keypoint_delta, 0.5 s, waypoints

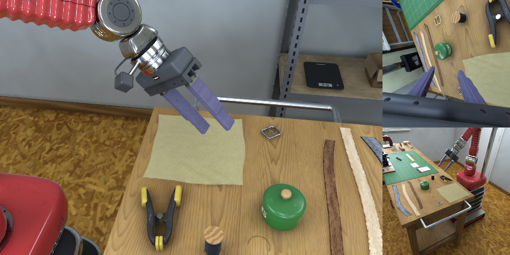R 42 478 533, 63 76 -15, -61 61 51, 63. Camera 682, -1 67 74, 100 1 0

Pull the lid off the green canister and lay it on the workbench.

R616533442439557495501491537
